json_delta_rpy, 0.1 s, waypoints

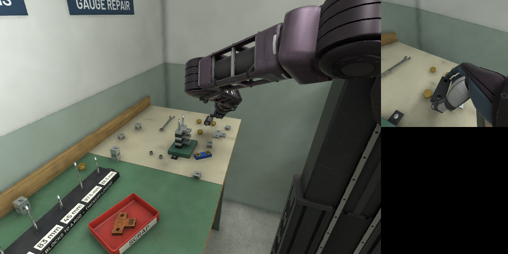R -412 -458 934, 1 -47 -88, -100 -1 0, 38, tips 12 5 105, 13 74 105, 5 37 55, -8 34 50, -18 33 45. Base. Camera 413 -270 1344, -84 -28 -47, -32 95 2

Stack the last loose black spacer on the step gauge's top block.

{"arm": {"position": {"x": 24.4, "y": -13.8, "z": 72.7}, "rotation": {"roll": 0.0, "pitch": 0.1, "yaw": 0.1}, "grip": 0.29, "thumb": {"thumb_x": 0.9, "thumb_y": 15.7, "thumb_z": -1.0}, "index": {"index_x": 1.1, "index_y": -14.9, "index_z": -0.4}, "middle": {"middle_x": 0.0, "middle_y": 0.0, "middle_z": -1.8}, "ring": {"ring_x": 0.0, "ring_y": 0.0, "ring_z": -1.9}, "little": {"little_x": 0.2, "little_y": -0.2, "little_z": -1.6}}, "base": {"forward": -0.1, "left": -0.2, "turn_left": 0.1}}
